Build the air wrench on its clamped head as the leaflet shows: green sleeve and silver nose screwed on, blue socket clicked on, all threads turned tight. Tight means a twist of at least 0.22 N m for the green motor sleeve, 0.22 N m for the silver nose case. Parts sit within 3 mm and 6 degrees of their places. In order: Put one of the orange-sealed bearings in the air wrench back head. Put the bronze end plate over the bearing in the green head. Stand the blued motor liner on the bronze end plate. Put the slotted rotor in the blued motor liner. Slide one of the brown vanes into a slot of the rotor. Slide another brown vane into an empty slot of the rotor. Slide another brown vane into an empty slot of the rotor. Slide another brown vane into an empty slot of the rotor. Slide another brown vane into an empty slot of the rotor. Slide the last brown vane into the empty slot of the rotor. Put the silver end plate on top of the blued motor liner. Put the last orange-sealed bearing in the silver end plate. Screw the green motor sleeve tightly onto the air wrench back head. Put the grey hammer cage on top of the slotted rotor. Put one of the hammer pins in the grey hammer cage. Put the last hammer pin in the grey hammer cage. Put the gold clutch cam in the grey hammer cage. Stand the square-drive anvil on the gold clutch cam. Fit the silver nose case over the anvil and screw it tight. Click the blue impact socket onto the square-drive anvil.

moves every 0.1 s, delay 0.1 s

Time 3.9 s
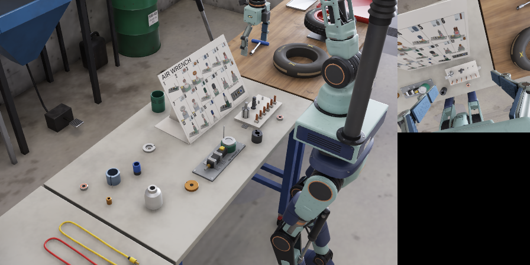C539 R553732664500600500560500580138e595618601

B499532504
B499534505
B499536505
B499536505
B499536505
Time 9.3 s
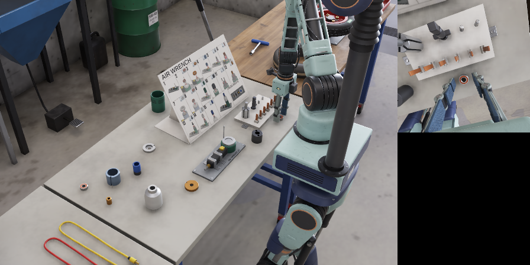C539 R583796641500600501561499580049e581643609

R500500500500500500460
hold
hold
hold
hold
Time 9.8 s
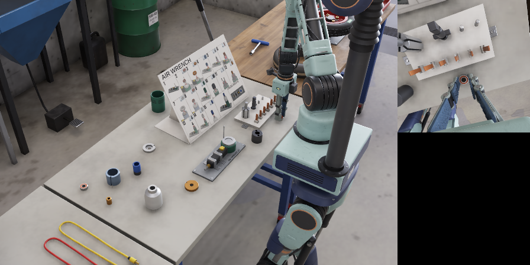C539 R583796641500600500561500580026e581643610

R500494500
R498486499
R492477493
R484472485
R474471477
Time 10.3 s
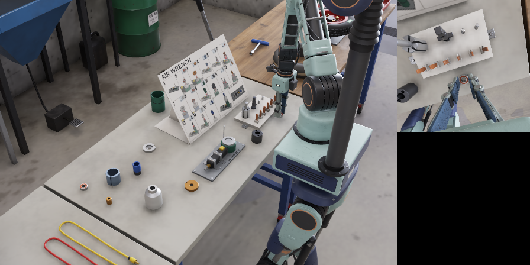C539 R582790639500600501561500580026e580639605

R466472470
R462476466
R460479466
R459480465
R460482465
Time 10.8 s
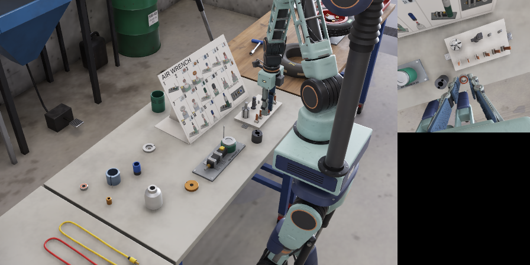C539 R564776624500600501561499580026e570627586

R460483465
R459484465
R459485465
R459487465
R463490468
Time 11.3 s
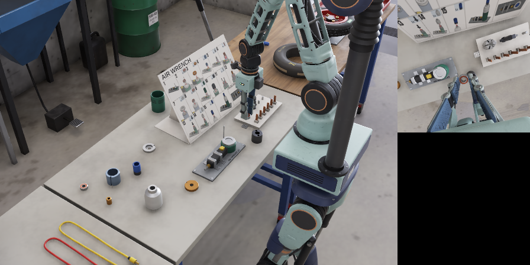C539 R541767605501600501561499579026e564620566

R468493472
R478499482
R488503490
R495503496
hold
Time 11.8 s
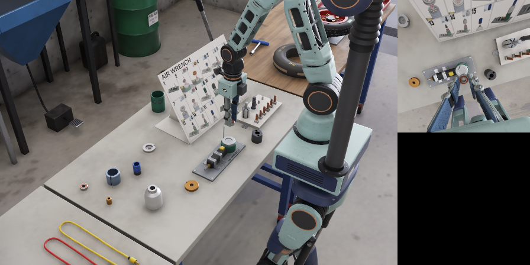C539 R527764592500600501561499580026e560620559

hold
hold
hold
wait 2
R499505500
R497510499
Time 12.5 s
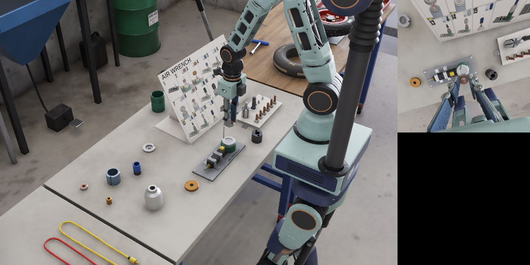C539 R527765592500600500561500580026e560620559

R498518500
R499524500
R500529500
R500530500
R500524500
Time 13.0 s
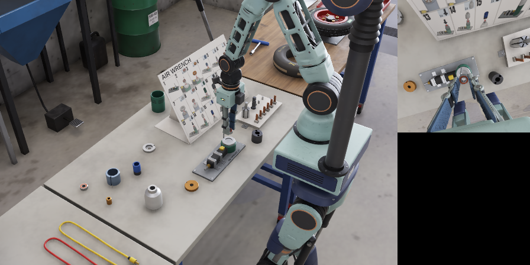C539 R526774592500600500561500580026e551626565

R500517500
R500510499
R500506499
R500503500
hold
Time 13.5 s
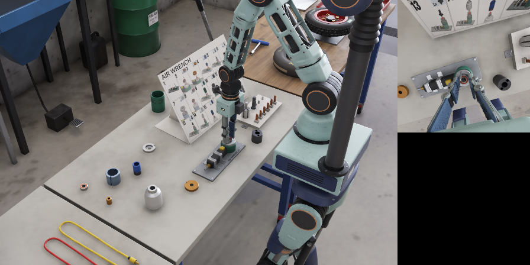C539 R526784591500600500561500580026e545631571

hold
R500501500500501500513
hold
hold
hold
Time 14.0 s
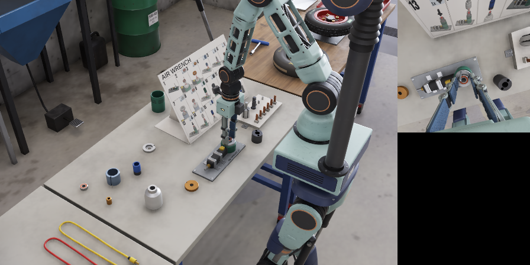C539 R526785591500600500561500579039e545631571

hold
hold
R500493501500500500533
R500485500
R500474500
R500466500e521480475
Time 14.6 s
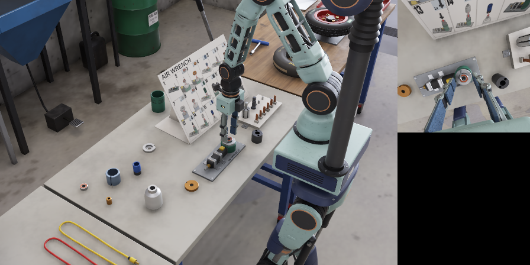C539 R526780591500600500561500579055e547629569

R500468499
R498475497
R493485490
R486493481500502500500
R478501469500507500500
